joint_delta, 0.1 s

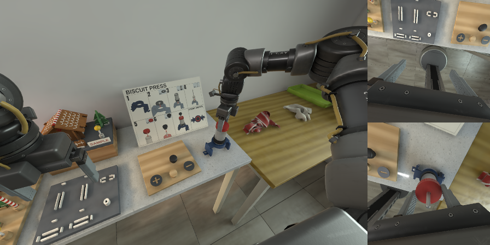R joints 119 41 -123 98 -74 19 -73, 536 -355 1017, 0 0 -100, 59 -80 0, 59. L joints 142 29 -105 137 -62 38 -158, 343 173 1154, 0 0 -100, 0 -100 0, 110. Torso joints 735. Base. Camera 131 -27 1441, 73 -24 -64, -31 -95 0

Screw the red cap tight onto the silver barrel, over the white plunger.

R494502513499490493799495 L501500500499499502499500 T499 B500500500
